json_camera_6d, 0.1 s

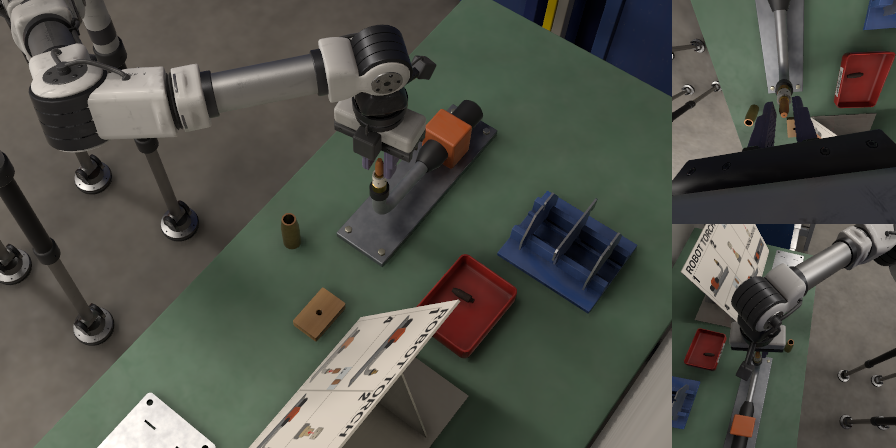R 60 -83 1287, 4 49 87, 87 41 -27, 22. Camera 1265, -3 -49 -87
{"arm": {"position": [0.060, -0.083, 1.287], "rotation": [0.491, -0.769, 0.410, 0.871, 0.413, -0.267], "gripper": 0.022}}

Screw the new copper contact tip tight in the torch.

{"arm": {"position": [0.060, -0.083, 1.287], "rotation": [0.034, -0.872, 0.488, 0.999, 0.011, -0.049], "gripper": 0.022}}
